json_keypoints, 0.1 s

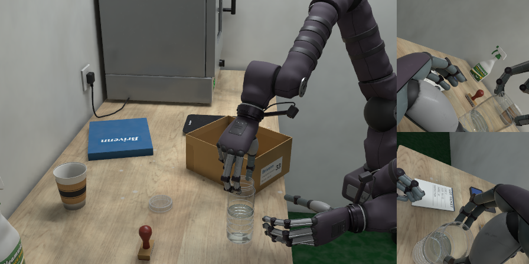R 570 -244 1053, 0 0 -100, 95 31 0, 50, tips 15 9 140, 24 74 140, 7 74 140, -10 37 58, -23 35 52. L 536 -152 1011, 32 -94 -11, -95 -32 -2, 102, tips 15 15 140, 21 -102 141, 4 -102 140, -12 -102 136, -27 -100 123. Camera 1234 427 1624, -56 -71 -43, -78 62 0
{"right": {"points": [570.5, -243.9, 1172.9, 537.3, -255.2, 1053.0, 603.6, -233.4, 1052.9], "thumb": [15.5, 9.2, 139.8], "index": [24.4, 73.8, 140.4], "middle": [6.5, 73.9, 140.4], "ring": [-9.7, 36.8, 57.8], "little": [-23.4, 35.3, 51.6]}, "left": {"points": [497.3, -38.8, 1023.7, 478.0, -171.2, 1009.5, 593.3, -132.3, 1011.8], "thumb": [15.3, 14.6, 140.2], "index": [20.9, -101.7, 140.6], "middle": [4.1, -102.4, 140.4], "ring": [-12.4, -102.2, 135.8], "little": [-27.0, -100.3, 123.2]}}

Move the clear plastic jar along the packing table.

{"right": {"points": [557.6, -224.7, 1163.8, 531.2, -234.3, 1043.9, 582.4, -214.3, 1043.6], "thumb": [17.2, 42.7, 132.5], "index": [21.9, 54.9, 135.4], "middle": [6.1, 57.0, 134.9], "ring": [-9.3, 36.1, 57.6], "little": [-23.2, 34.7, 52.1]}, "left": {"points": [493.9, -45.2, 1005.9, 483.6, -176.4, 1002.7, 585.2, -140.0, 1003.1], "thumb": [15.3, 6.9, 141.8], "index": [20.9, -97.5, 141.1], "middle": [4.1, -100.1, 140.5], "ring": [-12.4, -99.0, 135.8], "little": [-27.6, -101.5, 120.7]}}
